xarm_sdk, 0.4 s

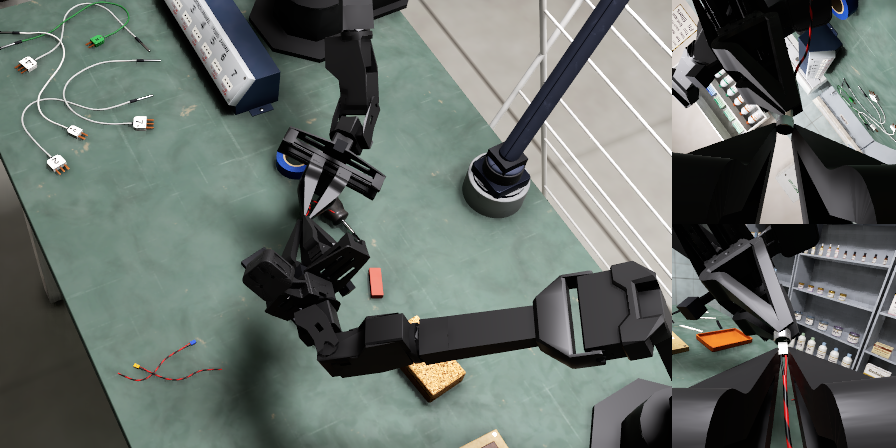R 358 -10 169, 79 61 -5, 60 -76 24, 5. L 380 11 187, -35 -93 -11, 64 -15 -76, 9. Camera 817 582 1227, -37 -43 -82, -84 53 10
right.set_servo_cartesian([358.1, -10.0, 168.8, 101.9, -75.8, 116.1])
right.set_gripper_position(60)
left.set_servo_cartesian([379.8, 11.1, 186.6, -98.5, 40.2, 153.7])
left.set_gripper_position(111)

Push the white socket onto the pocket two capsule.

right.set_servo_cartesian([357.8, -10.4, 167.6, 102.5, -75.9, 115.5])
right.set_gripper_position(0)
left.set_servo_cartesian([380.3, 11.5, 186.6, -98.5, 40.0, 153.8])
left.set_gripper_position(304)
